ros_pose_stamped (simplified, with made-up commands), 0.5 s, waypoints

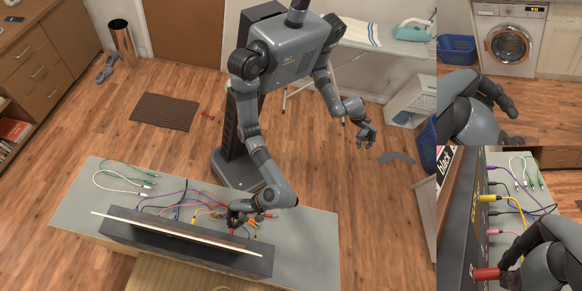R 470 -492 177, 37 -40 -84, -90 -36 -22, 0, tips 14 40 123, 24 55 126, 6 45 64, -14 42 57. L 481 240 167, 48 -30 -82, -35 -93 14, 12, tips 17 -27 123, 25 -66 125, 6 -44 75, -13 -40 67. Base. Camera 594 -684 1076, -43 31 -85, 52 85 5
right_pose: {position: {x: 0.4704, y: -0.4916, z: 0.1773}, orientation: {x: 0.777, y: -0.561, z: 0.279, w: 0.058}}
right_gripper: {position: 0.0000}
right_thumb: {thumb_x: 0.0139, thumb_y: 0.0404, thumb_z: 0.1229}
right_index: {index_x: 0.0242, index_y: 0.0553, index_z: 0.1256}
right_middle: {middle_x: 0.0056, middle_y: 0.0447, middle_z: 0.0637}
right_ring: {ring_x: -0.0135, ring_y: 0.0424, ring_z: 0.0569}
left_pose: {position: {x: 0.4812, y: 0.2395, z: 0.1673}, orientation: {x: 0.943, y: -0.150, z: 0.272, w: 0.118}}
left_gripper: {position: 0.0118}
left_thumb: {thumb_x: 0.0172, thumb_y: -0.0266, thumb_z: 0.1232}
left_index: {index_x: 0.0252, index_y: -0.0661, index_z: 0.1246}
left_middle: {middle_x: 0.0056, middle_y: -0.0438, middle_z: 0.0746}
left_ring: {ring_x: -0.0131, ring_y: -0.0402, ring_z: 0.0668}
base: {forward: 0.0000, left: 0.0000, turn_left: 0.000}

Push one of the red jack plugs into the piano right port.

right_pose: {position: {x: 0.4725, y: -0.4907, z: 0.1760}, orientation: {x: 0.779, y: -0.558, z: 0.279, w: 0.057}}
right_gripper: {position: 0.0142}
right_thumb: {thumb_x: 0.0172, thumb_y: 0.0254, thumb_z: 0.1239}
right_index: {index_x: 0.0254, index_y: 0.0675, index_z: 0.1249}
right_middle: {middle_x: 0.0056, middle_y: 0.0439, middle_z: 0.0747}
right_ring: {ring_x: -0.0135, ring_y: 0.0401, ring_z: 0.0662}
left_pose: {position: {x: 0.4823, y: 0.2394, z: 0.1668}, orientation: {x: 0.943, y: -0.150, z: 0.271, w: 0.118}}
left_thumb: {thumb_x: 0.0167, thumb_y: -0.0260, thumb_z: 0.1231}
left_index: {index_x: 0.0253, index_y: -0.0660, index_z: 0.1246}
left_middle: {middle_x: 0.0056, middle_y: -0.0437, middle_z: 0.0739}
left_ring: {ring_x: -0.0133, ring_y: -0.0398, ring_z: 0.0666}
base: {forward: 0.0001, left: 0.0000, turn_left: 0.000}
